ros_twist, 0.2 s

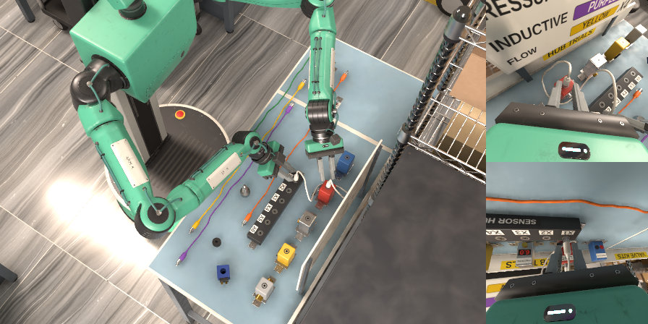R 618 -28 70, 65 21 -73, -33 95 -1, 21. L 728 9 117, 49 -51 -70, -72 -69 0, 21. Base. Camera 953 -734 1759, -26 35 -90, 84 55 -3

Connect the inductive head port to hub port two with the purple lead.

right_twist: {linear: {x: -0.090, y: -0.027, z: 0.087}, angular: {x: -0.11, y: 0.31, z: 0.26}}
right_gripper: {position: 0.021}
left_twist: {linear: {x: -0.073, y: 0.071, z: 0.085}, angular: {x: 0.26, y: 0.21, z: -0.16}}
left_gripper: {position: 0.021}
cmd_vel: {linear: {x: 0.000, y: 0.000}, angular: {z: 0.00}}
